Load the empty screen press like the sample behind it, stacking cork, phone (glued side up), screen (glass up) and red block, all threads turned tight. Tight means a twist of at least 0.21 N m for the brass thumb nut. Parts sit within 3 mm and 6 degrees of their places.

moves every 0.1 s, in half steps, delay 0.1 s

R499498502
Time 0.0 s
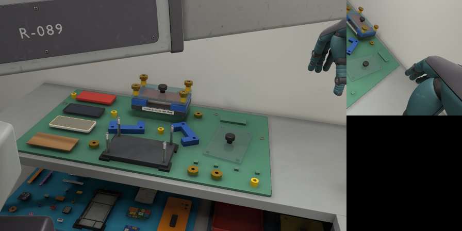C528 R576562414500600500495500600093t515490622i521603619m504605623r487605619l472601598e557514380

Rm500499500
Ri498500500m500485501r500493502l500498501
R497500503i496500500m500461494r500464501l501481507
Ri495500500m501443477r501442485l504457503
Rm502450466r503440464l509440482
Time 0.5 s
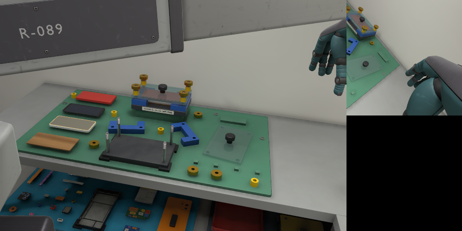C528 R576562414500600500495500600085t515490622i518603619m504577621r487582623l472590604e557514380

Rm502471471r504463462l509453467
Rm501490484r503485473l507476471
Rm501497494r501496488l502494488
Rr500499494l502498494
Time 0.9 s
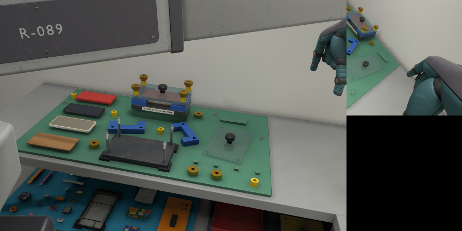C528 R576562414500600500495500600065t515490622i516603619m506537588r491532582l481534575e557514380

R489504509498504499500t500504500i499497501
R476514519500512497500t500508500i499494502
R460528531500522494500t500510500i500491503l501500499
R446542541499528492500t500510500i500490503
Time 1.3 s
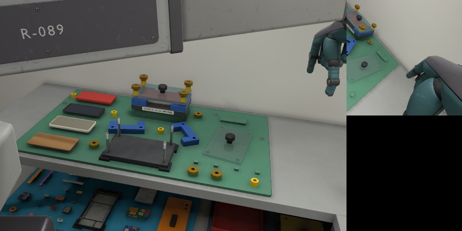C528 R574564416500600500499500600059t515494622i515600620m507536587r491532578l482532571e554516382

R437550549499532492500t500511500i500490502
R433554553498536490500t500511500i500490502
R432556555498538490500t500510500i500489501
R432558555498536490500t500507500i500489501
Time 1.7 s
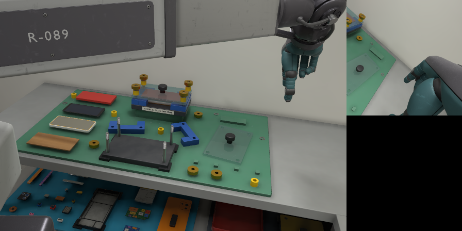C528 R561575427507600498526500596037t515509622i515586623m507536587r491532578l482532571e533524389

R432556555496536489500t500506500i500489500
R432556555495538490500t500504500i500490500
R432558555495538490500t500505500i500494500
R433558556497536492500t500507500i500496500
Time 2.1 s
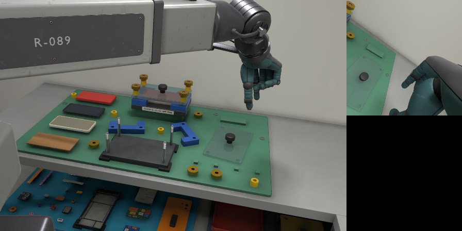C528 R547588438512599492552500586023t515516622i515572623m507536587r491532578l482532571e510535401

R433556556495536493500t500508500
R433556556494538492500t500500499i500494499m500500499
R433556556492538493500t501513496i502482496m500499496r500499496l501500497
R436556556492536493500t500502500i500501500m499500500r500499500l501500500
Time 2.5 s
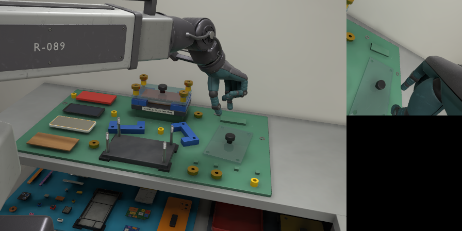C528 R532600449515598484573500569014t515522622i515566623m507536587r491532578l482532571e491545416

R440554551494534495500t500505499i500499500m499500500r500499500l501500500
R446550548494532495500t501510497i501493498m500499497r500499497l501500498
R452544543494530498500t499498501i499505501m500500501r500501500l500501501
R457538537494526498500t499495502r500501501
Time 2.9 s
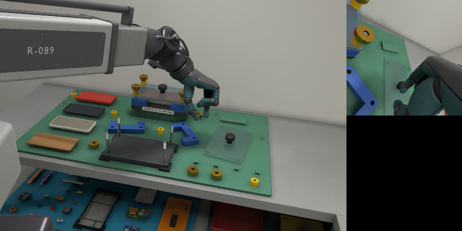C528 R520611459514596476587500549000t516533619i517558621m506535584r491531576l482532568e478555432

R465534528496520499500
R475528523496514499500l501500501
R483522517497510500500
R491518511i500501500
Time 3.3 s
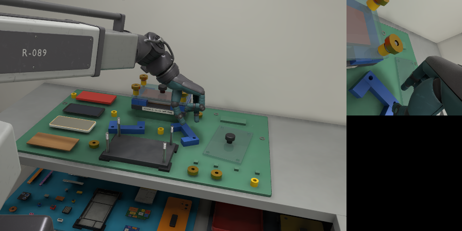C528 R513618464512595471593500537012t515526622i515569623m506536587r491532578l482532570e471562444

R496512505500502500500
hold
hold
R500504503
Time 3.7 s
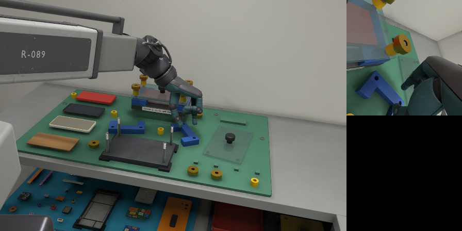C528 R512620465511595471594500535012t515525622i515569623m506536587r491532578l482532570e470564446

R504522511
R507540516500498500500
R505542515
R502534507
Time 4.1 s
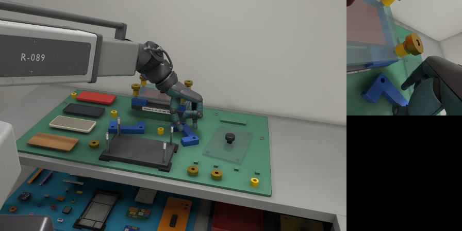C528 R513625467511595471593500536012t515525622i515569623m506536587r491532578l482532570e471568447

R500520503
hold
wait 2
Rt500504500i500494499
Rt501505500i501493499
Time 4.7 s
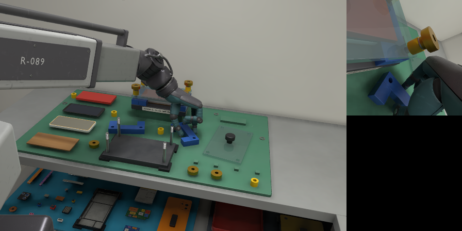C528 R513629467511595471593500536012t515525622i515569623m506536587r491532578l482532570e471572448

Rt501505500i501495499
Rt500505500i500504500
Rt500503499i500502500
Rt501507497i501496499m500499497r500499497l501500498
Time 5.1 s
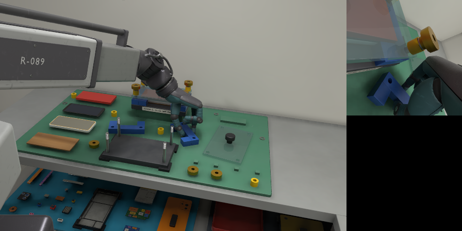C528 R513629467511595471593500536006t515529622i516564622m506536587r491532578l482532570e471572448

Rt501511496i501489498m501498496r500499496l501499496
Rt501511496i501489498m501498496r500499496l502499496
Rm500498496r500499496l502499496
Rm500498496r500499496l502500496
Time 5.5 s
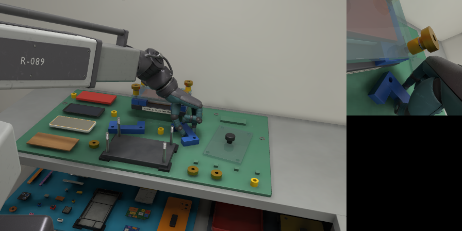C528 R513629467511595471593500536002t515532621i516565622m507534583r491531575l483531566e471572448

Rm500499496r500499496l501499496
R500498503m500499496r500499496l501499496
R500494503i502490498m500499496r500499496l500499496
R500490500m500499496r500499496
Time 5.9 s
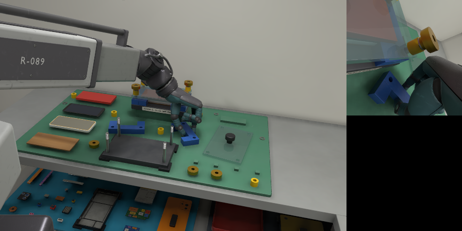C528 R513629468511595471593500536002t515532621i516565622m507533578r492529571l484530561e471572448

R500486500m500499496r500499496
R499478502t501511497i501489498m500499496r500500496l500501499
R499476502
R499482502i501488497m500500497r500500496l500501499
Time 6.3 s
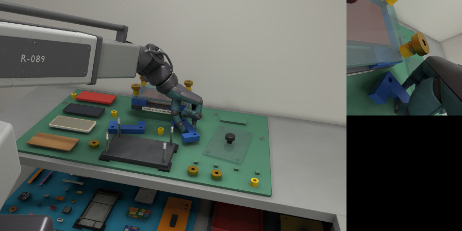C528 R513625467511595471593500536001t515532621i516565623m507532573r492529567l483530558e471570448

R502490501t501513496i502486497
hold
Rt501514496m500501498r500500498
R499500502
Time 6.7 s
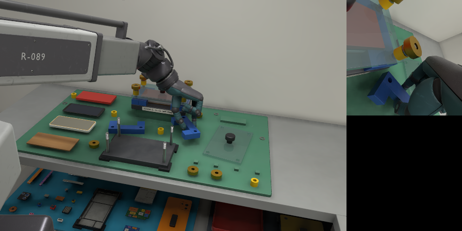C528 R514623467511595471593500536001t515532622i516564623m507532571r492528565l483531556e471567448

hold
hold
R498474490500506500500
R495446478500512500500
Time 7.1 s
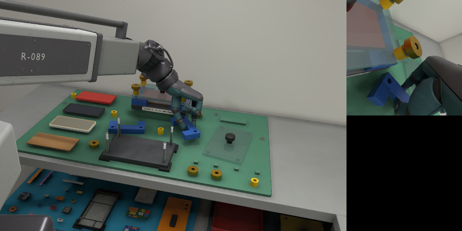C528 R513623467511595471594500535001t515531622i517564623m507533570r492529564l483531556e471567448

R492420464500520500500
R489410451499526502500
R486424433499536502500
R483452419498546499500
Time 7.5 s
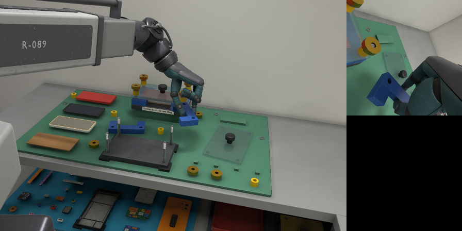C528 R511606458506595470598500520001t515531622i517564623m507533570r492529564l483531556e470555444

R484482415498548499500t502515495i501488497
R484504420497544500500
R486516433497538500500
R489518448497530500500
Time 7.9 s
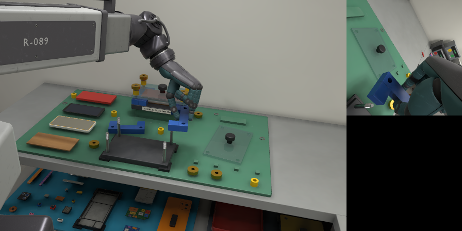C528 R508603441496595469599500488001t515532622i516564623m507533570r492529564l483531556e468550436

R493516468497518500500
R496514483500510500500
R498510493
hold
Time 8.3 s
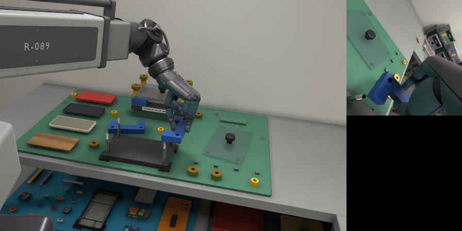C528 R506607434493595470597500475001t515532622i516564623m507533570r492529564l483531556e469553432

hold
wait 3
R499498504
hold
hold
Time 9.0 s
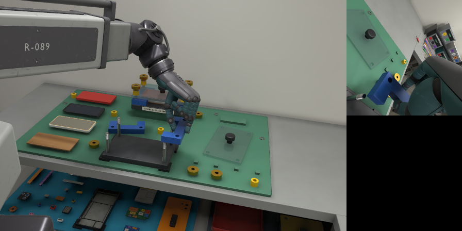C528 R506607434493595470597500475001t515532622i516564623m507533570r492529564l483531556e469553432

hold
R497500503
R493502505
R492502506
R491502508499498502500
R489502506
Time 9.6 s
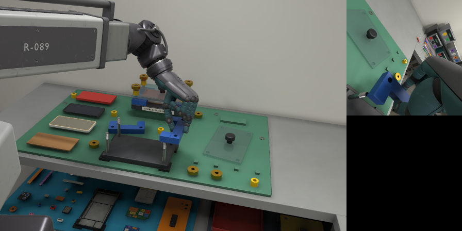C528 R505607435493595470597500475001t515532622i516564623m507533570r492529564l483531556e468553433

R489502506
R489502506
R489502509
R491502508
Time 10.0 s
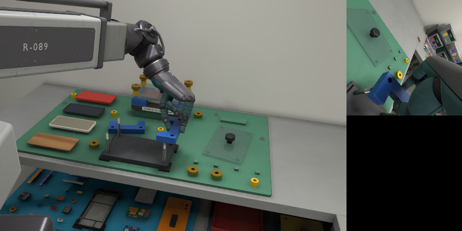C528 R503608436492595469597500476001t515532622i516564623m507533570r492529564l483531556e466554434

R491502508502498501500
R489502506
R489500506499498502500
R489500506
